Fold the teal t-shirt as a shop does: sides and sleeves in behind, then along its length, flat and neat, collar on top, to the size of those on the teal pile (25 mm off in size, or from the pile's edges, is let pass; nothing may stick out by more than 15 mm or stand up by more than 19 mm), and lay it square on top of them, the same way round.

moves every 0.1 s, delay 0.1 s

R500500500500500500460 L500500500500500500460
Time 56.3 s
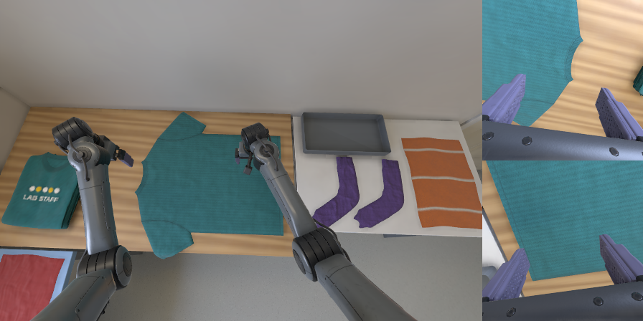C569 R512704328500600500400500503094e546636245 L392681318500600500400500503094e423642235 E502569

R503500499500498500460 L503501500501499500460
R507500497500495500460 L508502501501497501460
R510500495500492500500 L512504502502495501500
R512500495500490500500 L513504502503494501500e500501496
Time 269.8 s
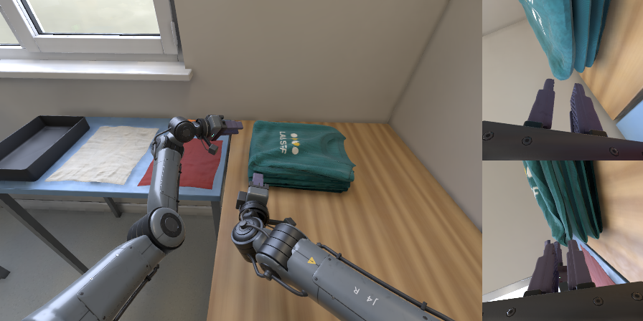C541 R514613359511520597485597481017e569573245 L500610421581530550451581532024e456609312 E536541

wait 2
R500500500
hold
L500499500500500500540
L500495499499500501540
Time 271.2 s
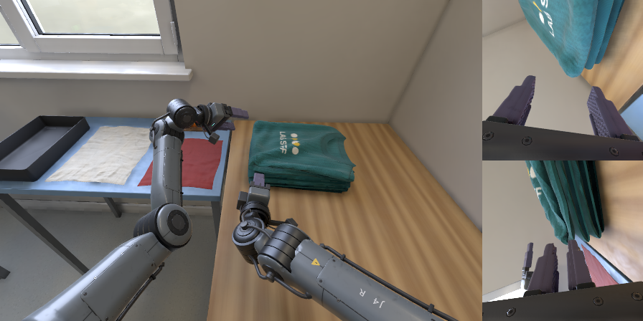C541 R514612358511520597485597481017e569572245 L501599416575543550439575527070e461604313 E536541

L504485491498499507500
L505486490498499507500
L505488490498499507500
L506488489497499508500
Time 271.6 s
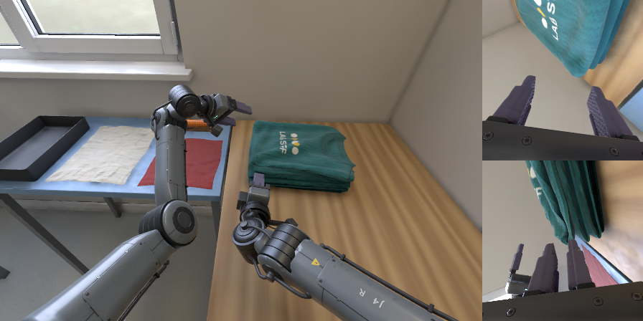C541 R514612358511520597485597481017e569572245 L503593412570551550432569524070e464602313 E536541

L508489488497499509500
L510490487497499509500
L512490486497499509500
L514490485497499509500
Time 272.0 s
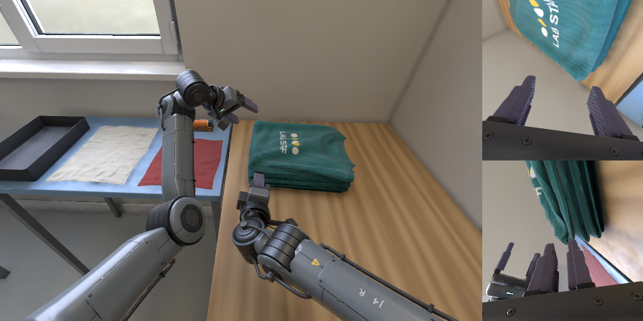C541 R514612358511520597485597481017e569572245 L507588406560564548422559519070e470597312 E536541

L516490485497499509500
L518491485497499509500
L519492484497499510500
L519493483497499510500
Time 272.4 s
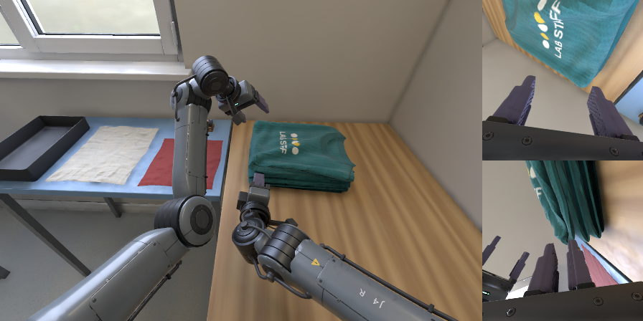C541 R514612358511520597485597481017e569572245 L514584400551572546415550516070e475594310 E536541

L519495484497499509500
L519497484497499509500
L518498485497498509500
L517499486497499509500
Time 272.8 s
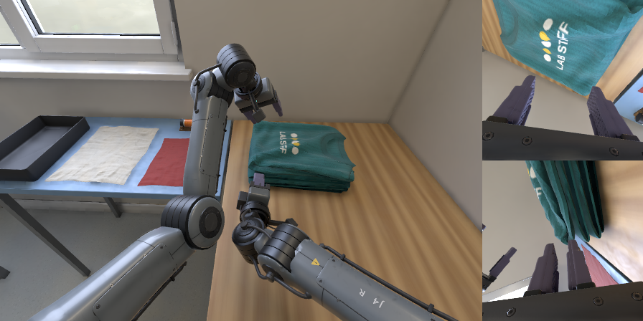C541 R514612358511520597485597481017e569572245 L523582392537582544407536511070e480589308 E536541

L517499486497499508500
L516500486498499507500
L516500486498499507500
L516500487498499507500
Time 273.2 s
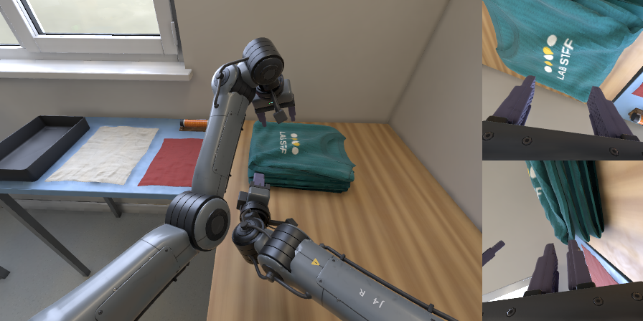C541 R514612358511520597485597481017e569572245 L530582387528587541404527509070e482587307 E536541

L516500488498499507500
L515500488498499507500
L515500488498499507500e505484498
L514500489498500506500
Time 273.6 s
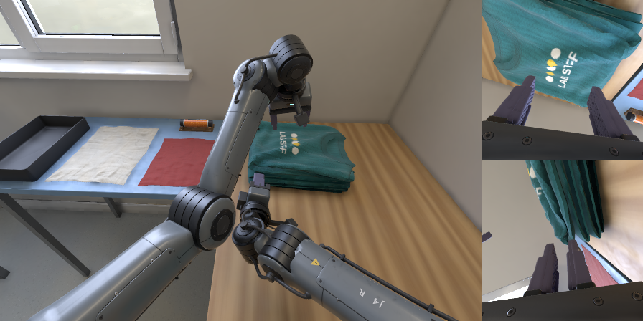C541 R514612358511520597485597481017e569572245 L537582381517590539402516507070e485583306 E536541

L513499490498500505500
L513500491498499505500
L513500491498499505500
L512499492498499505500
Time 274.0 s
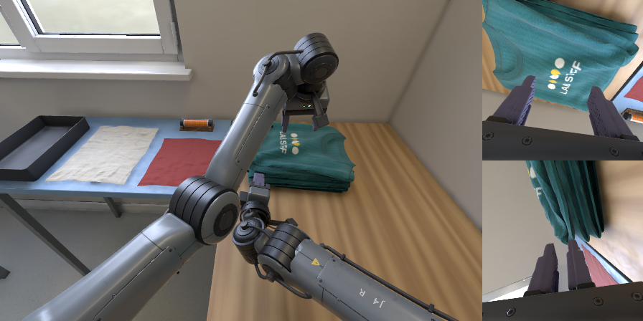C541 R514612358511520597485597481017e569572245 L543582377508593536400507505070e487574305 E536541

L511500492499500504500
L510500493499500504500
L508500494499500503500
L504499497
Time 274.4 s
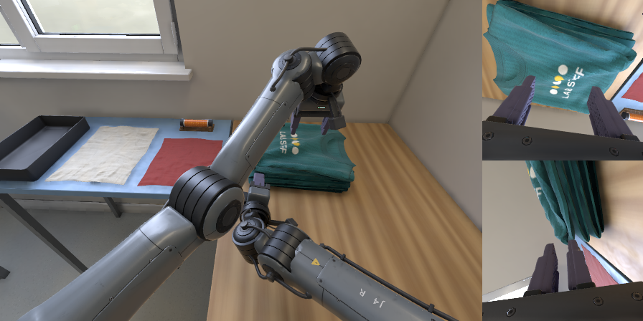C541 R514612358511520597485597481017e569572245 L548582373502594534400501505070e489568304 E536541

L501500499500500501500
L500500500
hold
R500501500
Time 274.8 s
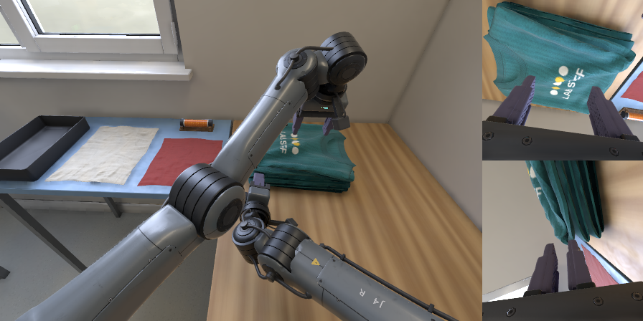C541 R514612358511520597485597481017e569572245 L548582373501594534400500505070e489568303 E536541

hold
Re498496501 L500501500e500498501
Re497492501 Le500498501
R500500500e497491502 Le501499501
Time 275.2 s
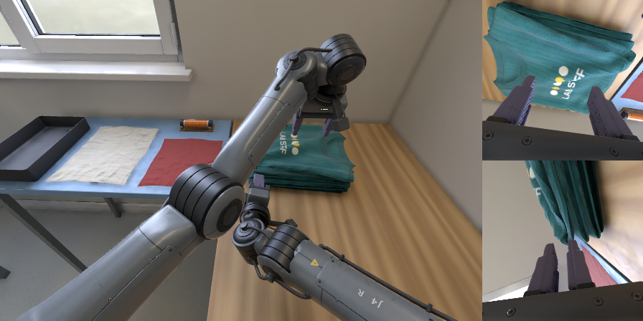C541 R514614358511520597485597481017e569572245 L548583373502594534400500505070e489569304 E536541

Re496490501 Le501499501
Re496489502 Le501498500
Re495489502 Le499498499
Re494487502 Le499496500
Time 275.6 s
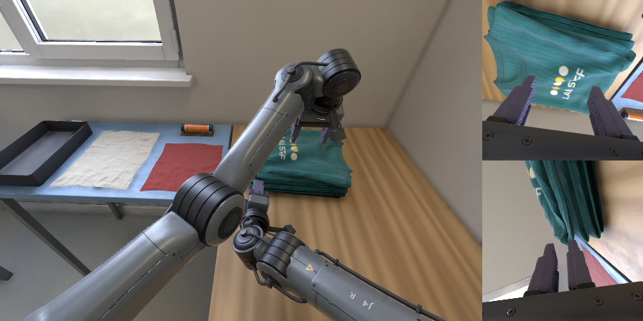C541 R514621358511520597485597481017e567575246 L548591373502594534400500505070e489575304 E536541

R500501500e493487502 Le499497500
Re493489502 Le498496499
Re493489502 Le498495500
Re494489502 Le498495500
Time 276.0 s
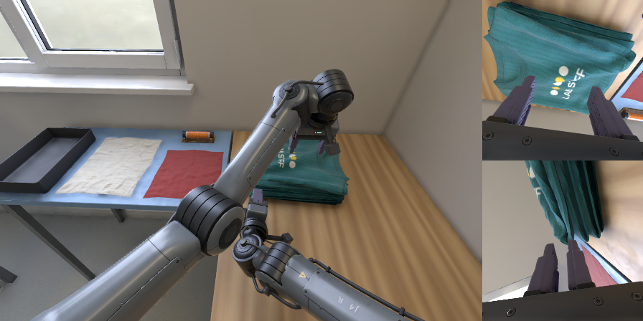C541 R514631358511520597485597481017e564579247 L548600373502594534400500505070e488583303 E536541

R500500500e495491502 Le498495500
Re495493501 L500500500e498496500
R500499500 Le499497499
L500499500
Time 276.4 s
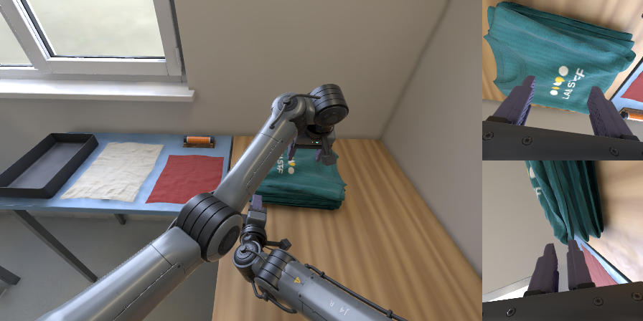C541 R514636358511520597485597481017e562581247 L548606373502594534400500505070e488587303 E536541

hold
L500499500
hold
hold
L499499500
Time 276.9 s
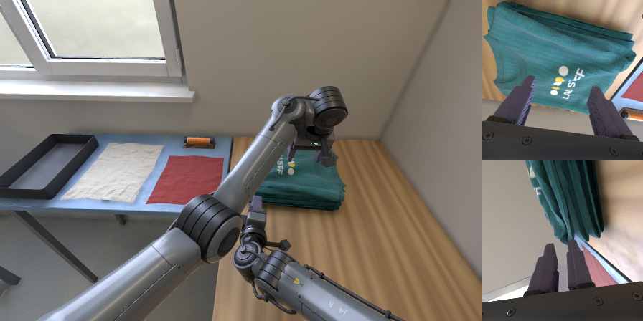C541 R514636358511520597485597481017e562581247 L548606373502594534400500505070e488587303 E536541

L497499501 B500500499
L494500501500499500500 B501499496
L491500502 B502498494
L489500503500498500500 B502498493
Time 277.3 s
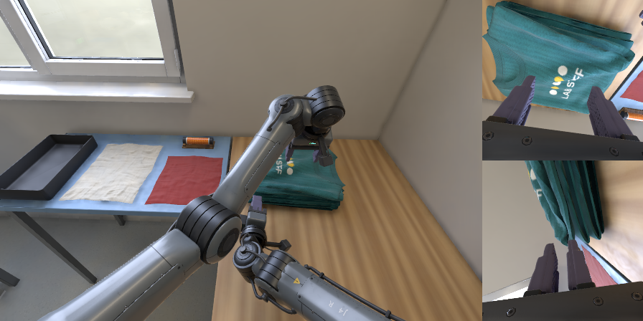C541 R514636358511520597485597481017e562581247 L546606374501594534400500504070e487588303 E536541

L487500503 B503498492
L484500503500498500500 B503498490
L484500504500498500500 B503497490
L485500503500498500500 B503497490
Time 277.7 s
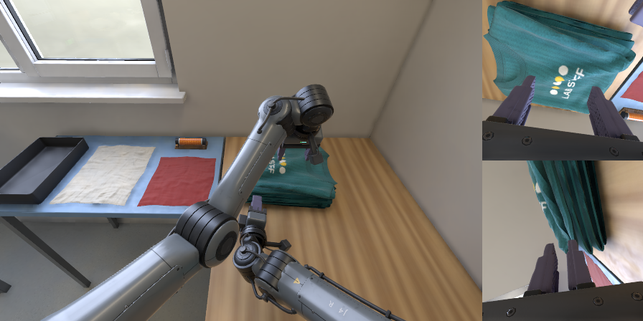C541 R514636358511520597485597481017e562581247 L540606375501594534400500501070e486592303 E536541

L486500502500498500500e496511499 B502498491
L487500503e494514499 B502498492
L489500503500499500500e493513500 B502498494
L493501501500499500500e495510500 B501499496
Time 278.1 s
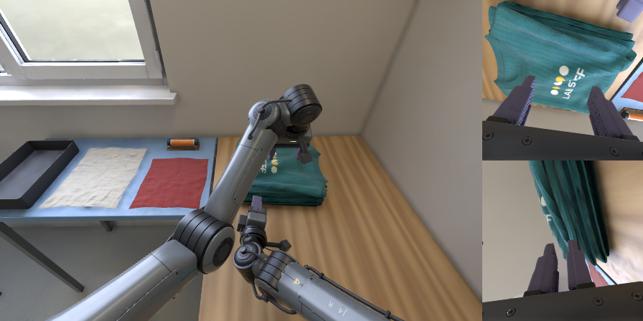C541 R514637358511520597485597481017e562581247 L534606376500594534400500499070e484597303 E536541

L497500501e497505500 B500499497
L498500500
hold
hold
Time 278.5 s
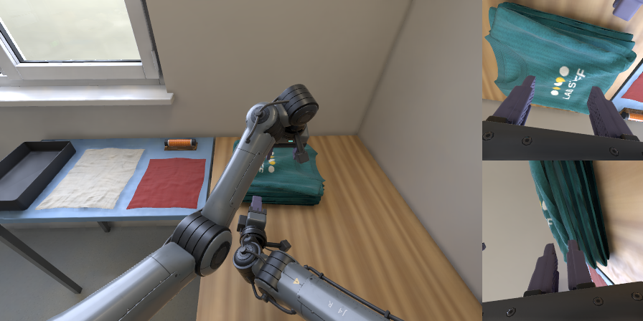C541 R514637358511520597485597481017e562581247 L532606376500594534400500498070e483600303 E536541

hold
L499500500
L497500500e497505500 B501498500
L495500500e495508500 B503496500
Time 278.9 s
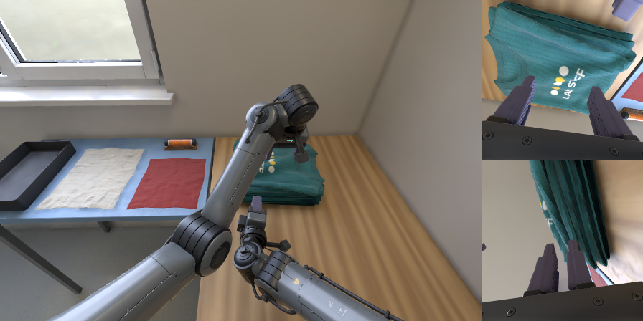C541 R514637358511520597485597481017e562581247 L532606377500594534400500498070e483601303 E536541

L495500500e493509501 B504495500
L494500500e493509501 B504494500
L492500501e491509502 B504493500
L492501500e489509503 B504494500
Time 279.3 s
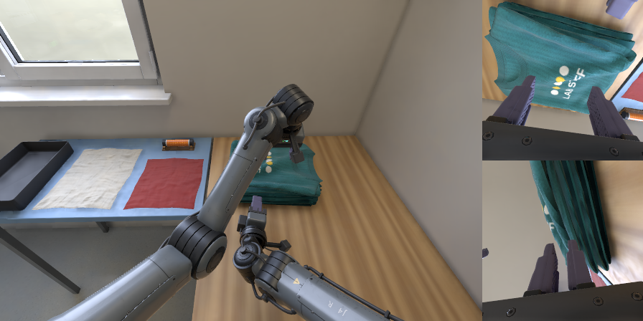C541 R514637358511520597485597481017e562581247 L529606377500594534400500498070e479605303 E536541

L494500500e489506504 B504495500
L495499500e490503505 B503496500
L497500501e492502504 B502497500
L499501500
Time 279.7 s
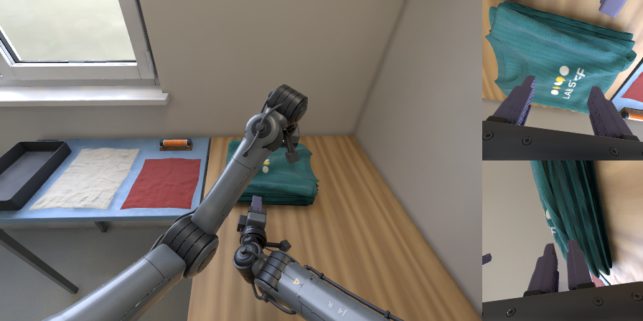C541 R514637358511520597485597481017e562581247 L527606377500594534400500498070e475607305 E536541

hold
hold
hold
hold
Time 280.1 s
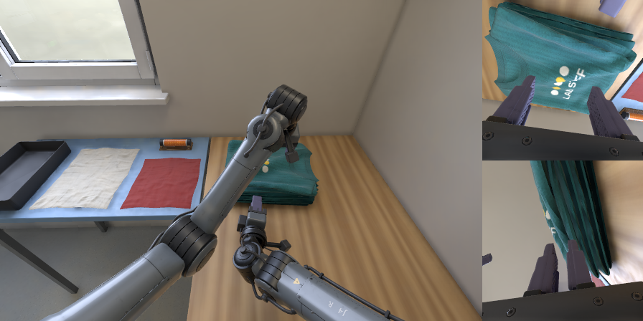C541 R514637358511520597485597481017e562581247 L527606377500594534400500498070e475607305 E536541

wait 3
L499500500
B500499500
L499500501
L499500501 B501499500
hold
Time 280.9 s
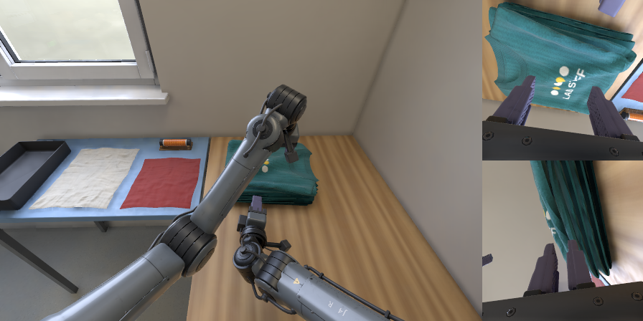C541 R514637358511520597485597481017e562581247 L526606377500594534400500498070e475607305 E536541

L499500501e496501501 B501499500
L499501500e495501502
L499501499 B500499500
hold
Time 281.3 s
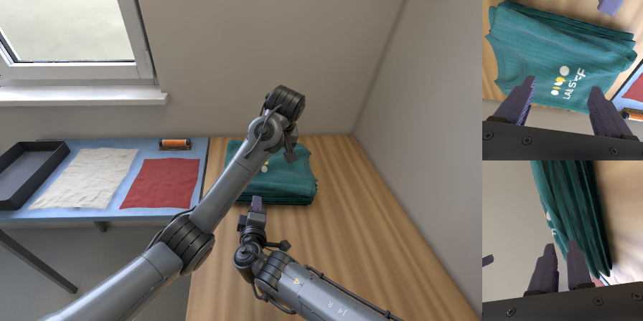C541 R514637358511520597485597481017e562581247 L526607377500594534400500498070e473607306 E536541

hold
hold
L497503501
L494506501
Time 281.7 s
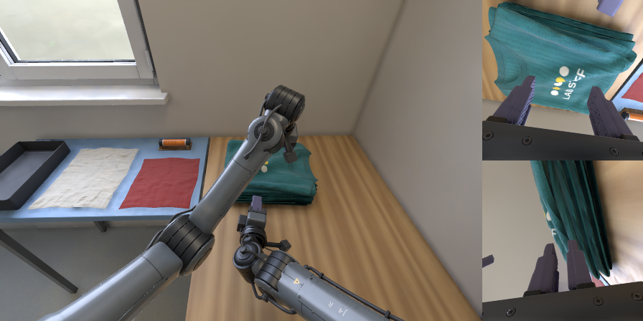C541 R514637358511520597485597481017e562581247 L526607377500594534400500498070e473607306 E536541

L491508501
L489508501
L488509501501500499500
L488509501
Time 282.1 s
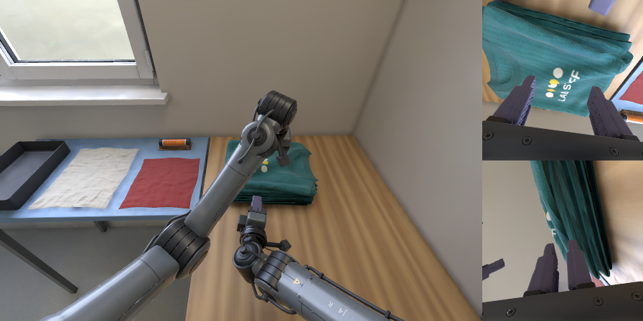C541 R514637358511520597485597481017e562581247 L521611377500594535400501498070e470612305 E536541

L487510500
L487509501
L487509501
L489508501499499501500
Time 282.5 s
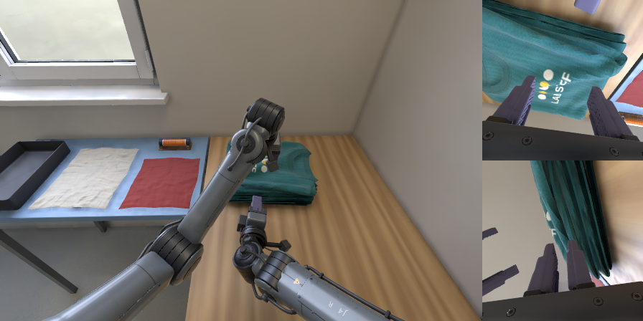C541 R514637358511520597485597481017e562581247 L515615378501594535400501498070e466617304 E536541

L491507501
L493505501
L495503501
hold
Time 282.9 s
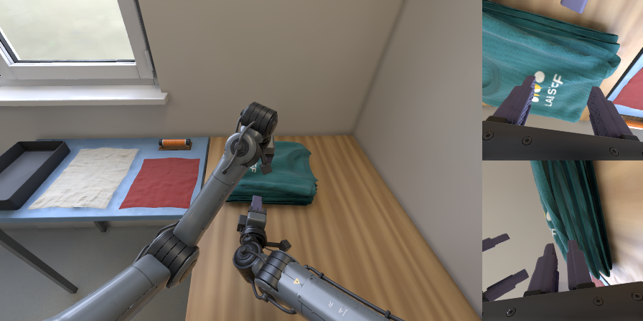C541 R514637358511520597485597481017e562581247 L512617378499594534400500497070e464618304 E536541

hold
L501499500
hold
hold
L499503501499499500497
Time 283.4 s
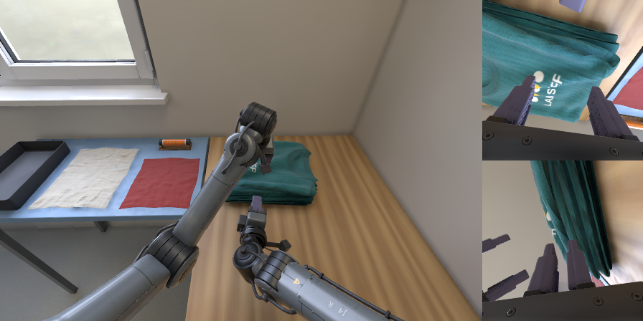C541 R514637358511520597485597481017e562581247 L512617378499594534400500497070e464618304 E536541

L499506503497497500500
L499507504496496500500
L499508504496496499500e506497499
L498509504495495499500e506497499
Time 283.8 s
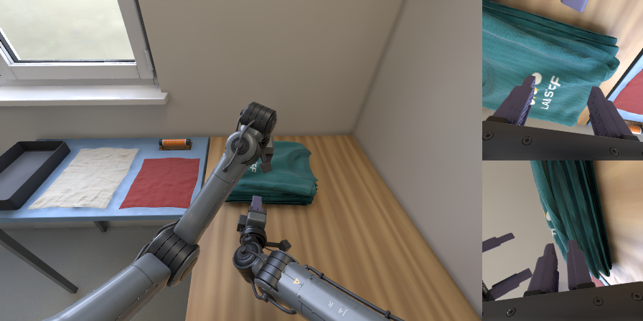C541 R514637358511520597485597481017e562581247 L511619379498595530400500493067e465617304 E536541

L498511504494495499500
L498512505494494499500
L498513505494494500500
L498514504494494500500
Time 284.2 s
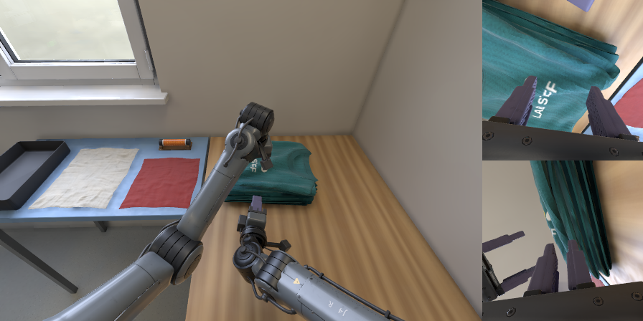C541 R514637358511520597485597481017e562581247 L510624382497598521401501484067e467614305 E536541

L499514504494494499500
L498514504496496499500
L498514504
L498514504500499500500
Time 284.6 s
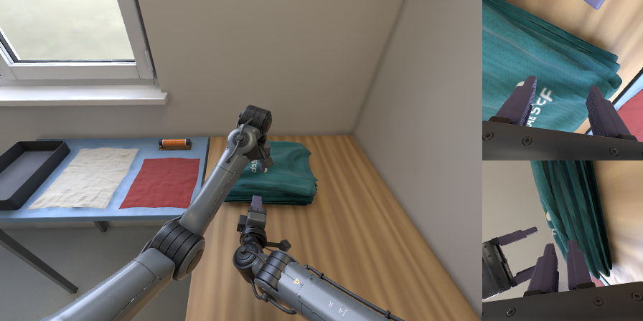C541 R514637358511520597485597481017e562581247 L510631383497599514403500477067e467613306 E536541

L498514503
L499513502
L500513501
L500512500
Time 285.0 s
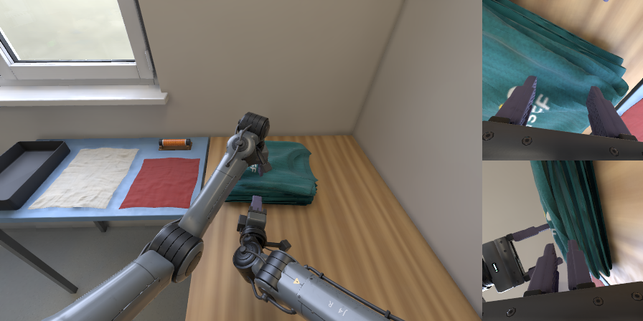C541 R514637358511520597485597481017e562581247 L509637384497599514403500477067e467615305 E536541

L500510499
L500509500
L500507500
L500504500
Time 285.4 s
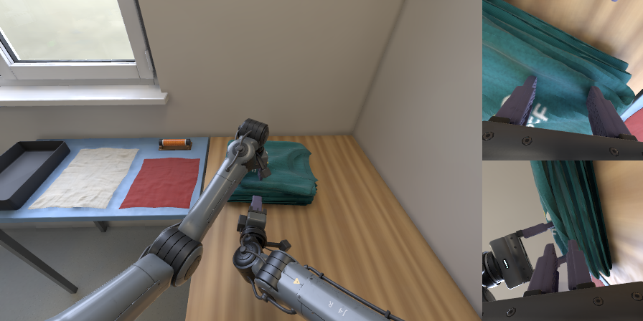C541 R514637358511520597485597481017e562581247 L509641384497599514403500477067e466617304 E536541

hold
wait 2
L500501500
L500502500
L500503500
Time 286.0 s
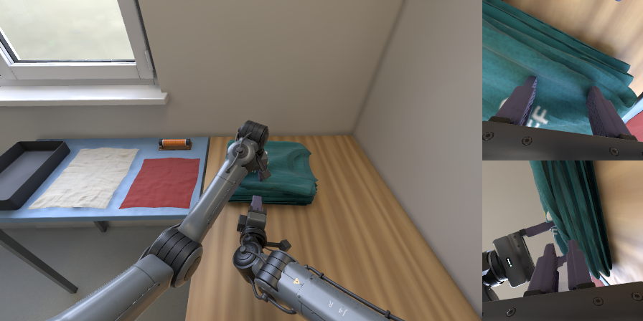C541 R514637358511520597485597481017e562581247 L509642384497599514403500477067e466617304 E536541

L500503499
L500502498
L500501497
L501500496
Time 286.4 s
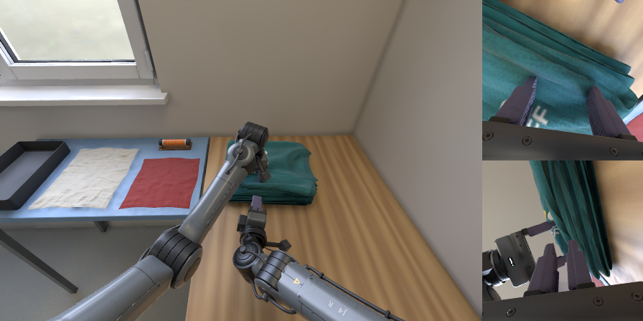C541 R514637358511520597485597481017e562581247 L509643384497599514403500477067e466618303 E536541

L501500496
L501500495
L501500495
L502500495
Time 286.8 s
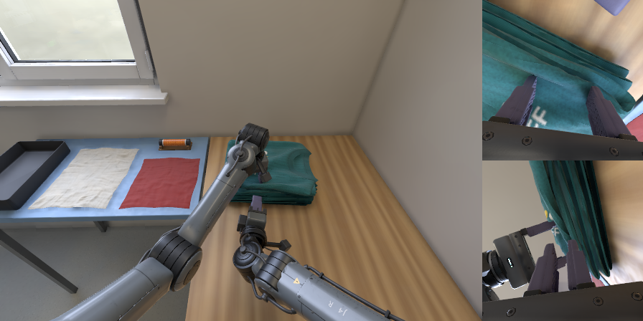C541 R514637358511520597485597481017e562581247 L510643382497599514403500477067e466620302 E536541

L502500495
L501501496
L500501497
hold
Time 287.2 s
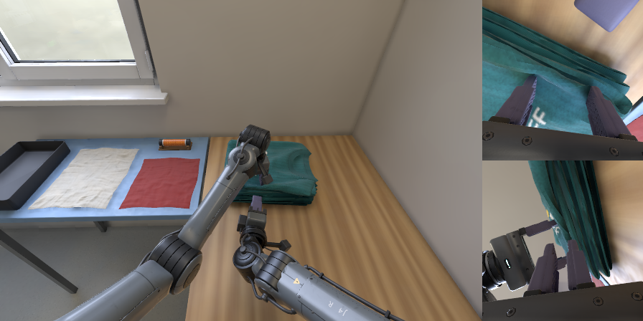C541 R514637358511520597485597481017e562581247 L510643380497599514403500477067e466620302 E536541

hold
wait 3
L501496500
L501491500
L500487500
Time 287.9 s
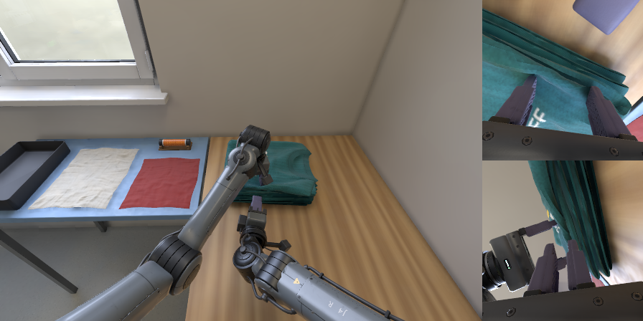C541 R514637358511520597485597481017e562581247 L510642380497599514403500477067e466620302 E536541

L499486500
L500484500502502500500
L500482500503504501500
L501481499504505501500
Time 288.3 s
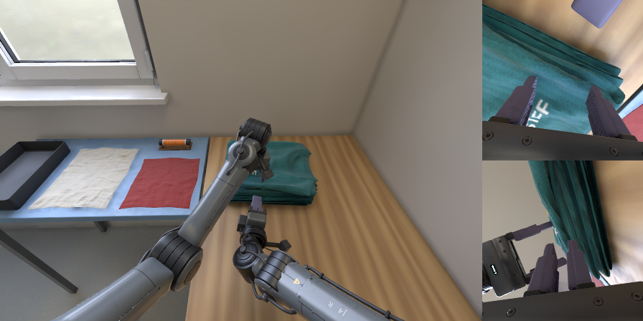C541 R514637358511520597485597481017e562581247 L510635380497599516402500479067e466618303 E536541

L501481499505505500500
L501481498506505500500
L502481498506505501500
L502481498505505501500
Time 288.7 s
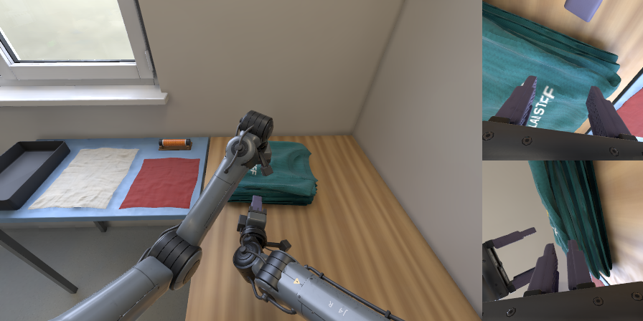C541 R514637358511520597485597481017e562581247 L511626379498597524401501486067e465618303 E536541

L503482499505505501500
L503485499505505501500
L502488498504504500500e496499503
L501493499502502500500
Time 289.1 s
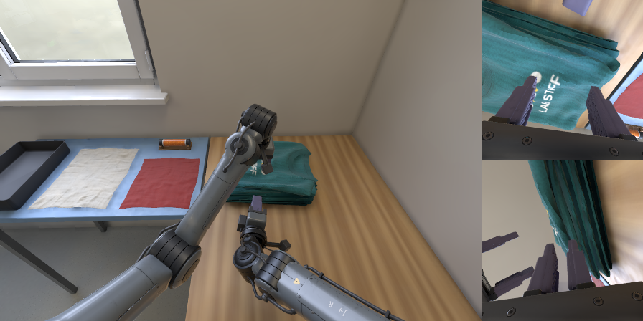C541 R514637358511520597485597481017e562581247 L512619379498595531400500494067e465618304 E536541

L500498500501501500500
hold
hold
hold
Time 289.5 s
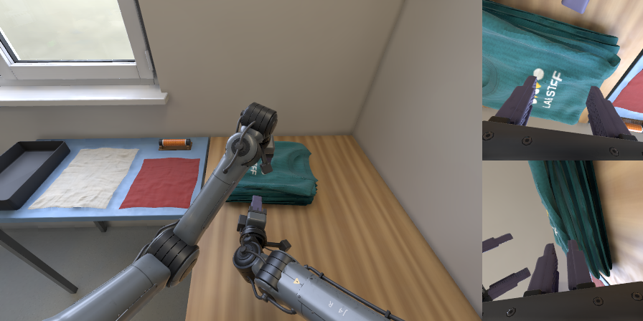C541 R514637358511520597485597481017e562581247 L512618378499594533400501495067e464618304 E536541

L505499500
L509499500
L513499501
L515498501
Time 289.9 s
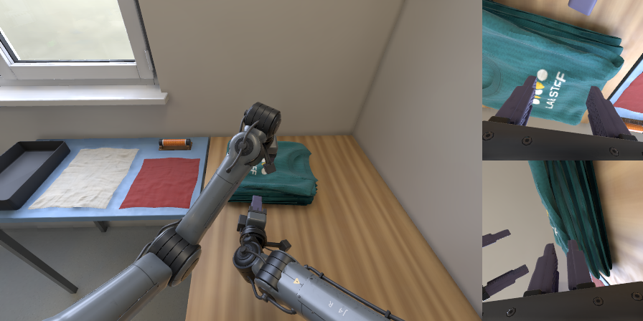C541 R514637358511520597485597481017e562581247 L515618379499595533400500495067e465617304 E536541

L517498501
L517499501
L517498501
L516498500
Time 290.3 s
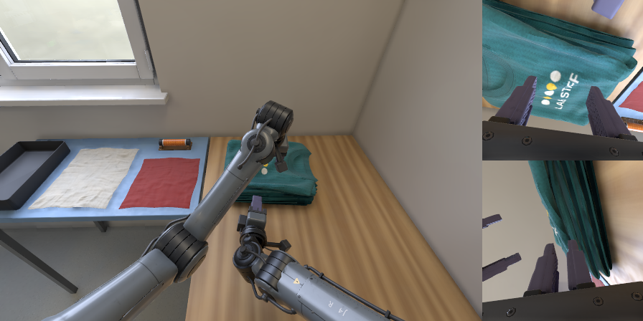C541 R514637358511520597485597481017e562581247 L522617379499595533400500495067e469613305 E536541

L514498500
L510500500
L505500500
hold
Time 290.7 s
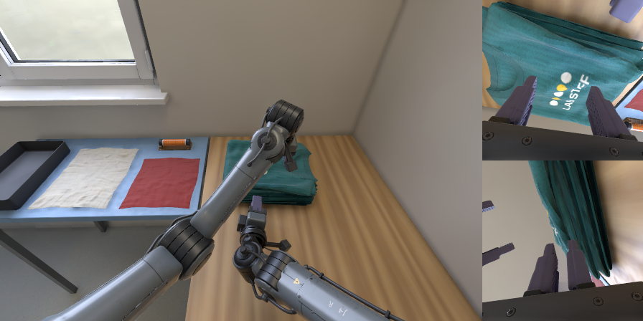C541 R514637358511520597485597481017e562581247 L527617379499595533400500495067e473610305 E536541

hold
L502503501
L504507502499501500500
L506510502498502500500
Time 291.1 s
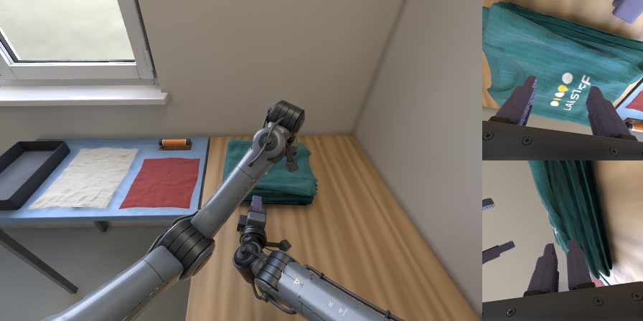C541 R514637358511520597485597481017e562581247 L528618379499595532400500495067e473609305 E536541

L506512503498502500500
L506514503498502500500
L505515503497502500500
L504516503497502500500
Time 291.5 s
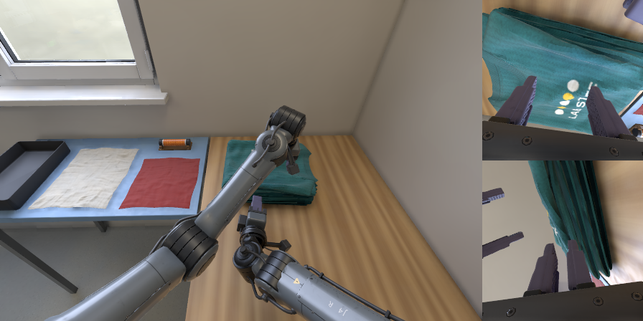C541 R514637358511520597485597481017e562581247 L531624381500596528400500499067e476608304 E536541

L503516503498502500500
L502517503498501500500
L500517503
L500517503
